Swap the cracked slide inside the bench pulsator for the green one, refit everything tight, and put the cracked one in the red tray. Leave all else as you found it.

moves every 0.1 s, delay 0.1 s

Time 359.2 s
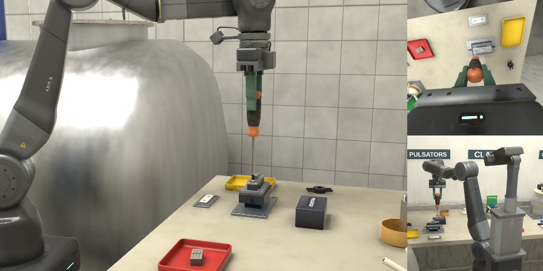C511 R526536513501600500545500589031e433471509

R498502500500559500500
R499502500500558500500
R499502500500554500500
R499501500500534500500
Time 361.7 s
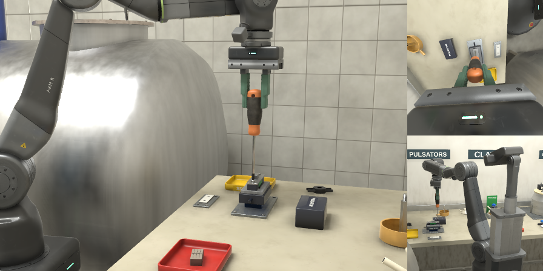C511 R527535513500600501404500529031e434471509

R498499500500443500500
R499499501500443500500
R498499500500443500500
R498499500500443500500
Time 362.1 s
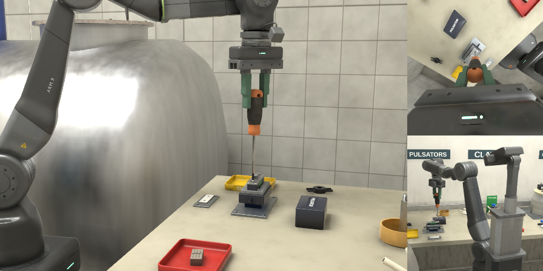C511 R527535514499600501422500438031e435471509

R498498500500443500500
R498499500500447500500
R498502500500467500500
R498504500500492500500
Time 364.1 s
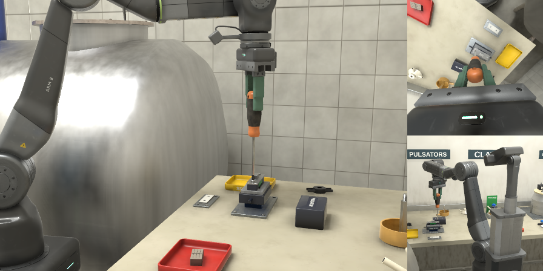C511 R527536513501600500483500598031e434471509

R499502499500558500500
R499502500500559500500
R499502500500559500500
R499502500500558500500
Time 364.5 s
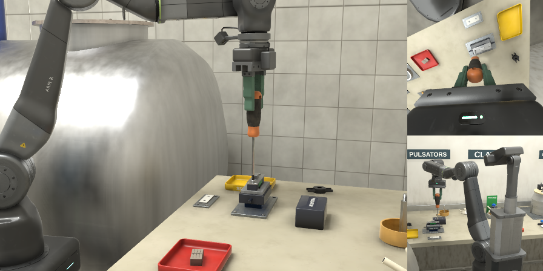C511 R526536513501600499571500570031e434471509

R499502500500558500500
R499501500500554500500
R499501500500534500500
R499501499500513500500
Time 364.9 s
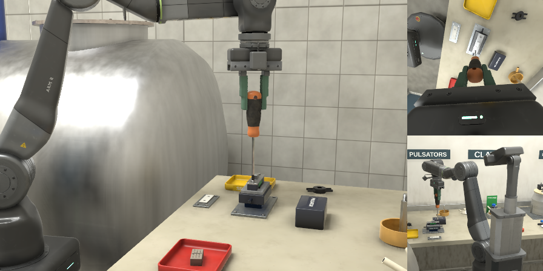C511 R526536513500600499600500505031e434471509

hold
hold
R499499500
R499496500499497500500
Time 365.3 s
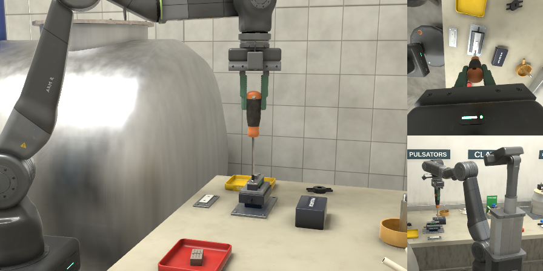C511 R526536513500600499600500494031e434471509

R499496499499477500500
R499497498500455500500
R499498499500445500500
R499499499500444500500
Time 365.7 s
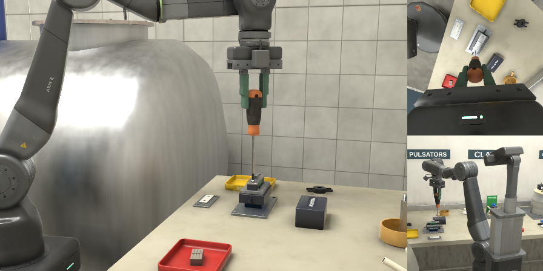C511 R526535513501600499588500548031e434471509

R499499499500443500500
R499499499500443500500
R499499500500443500500
R499499500499443501500
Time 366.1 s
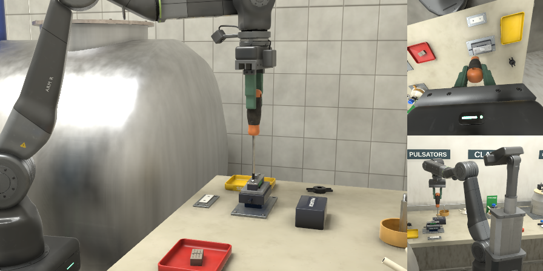C511 R527535513501600500532500595031e433471509

R500499500499443500500
R500499500500443500500
R499499499500443500500
R499499500500443500500
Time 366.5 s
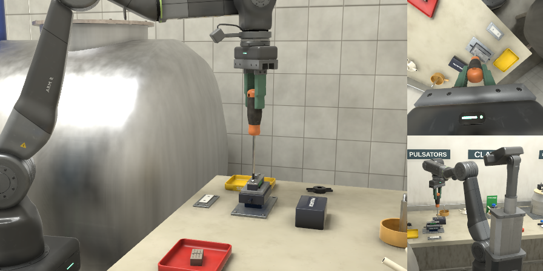C511 R527535513501600500450500586031e434471509

R499499500500443500500
R499499500500443500500
R499499500500443500500
R499499500500443500500
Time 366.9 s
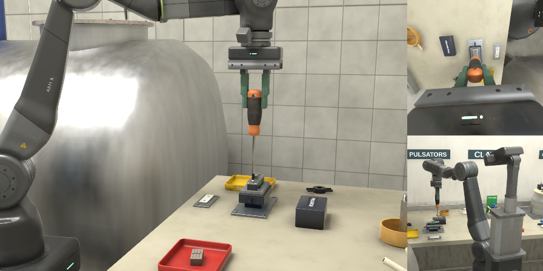C511 R527535513500600501402500518031e434471509

R499499501500443500500
R498499501500443500500
R498499500500443500500
R498499499500443500500
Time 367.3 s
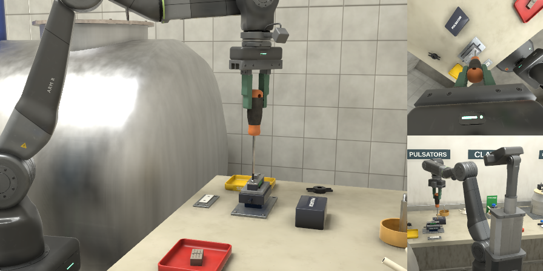C511 R527536514499600501422500438031e435471509

R498499500500443500500
R498499500500447499500
R498501500500466499500
R498503500500491500500
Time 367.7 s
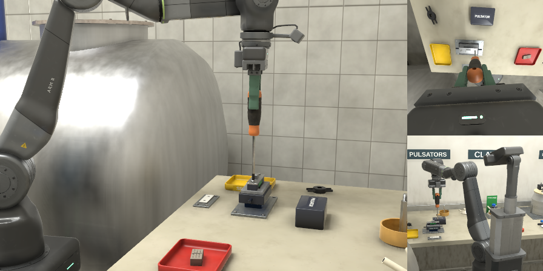C511 R527536514499600500489500401031e435471509

R499503500500521500500
R500501499500545500500
R500501499500555500500
R500501499500557500500
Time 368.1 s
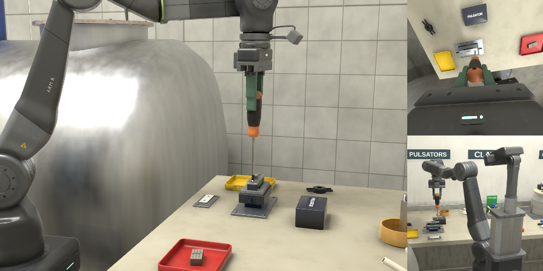C511 R527536514499600501452500412031e435471509

R499502499500557500500
R499502499500557500500
R500501499500557500500
R500501499500557500500
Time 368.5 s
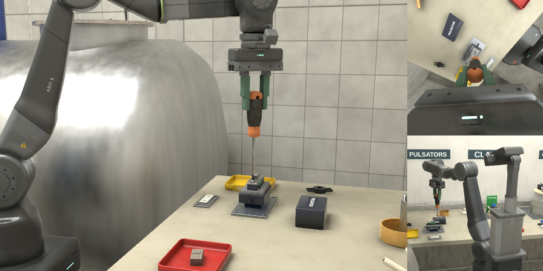C511 R527536514500600501403500477031e435471509

R499501499500557500500
R499501499500557500500
R499501498500557500500
R499501498500557500500
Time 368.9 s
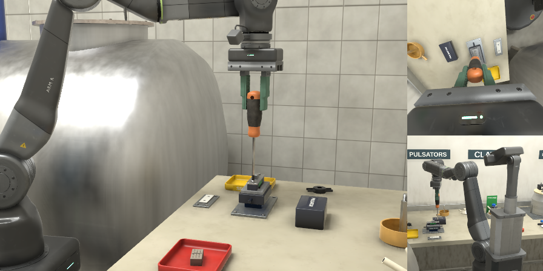C511 R527536513500600501424500565031e434471509

R498501499500557500500
R498501499500557500500
R498501499500557500500
R498501499500557500500
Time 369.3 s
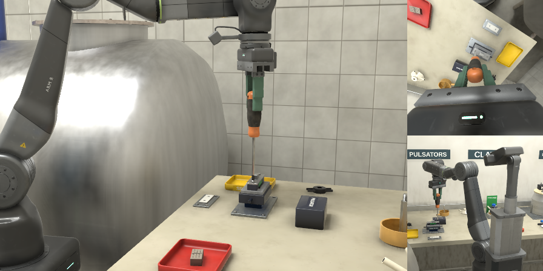C511 R527536513501600500488500599031e434471509

R498501499500557500500
R499501500500557500500
R499501500500557500500
R499501500500553500500
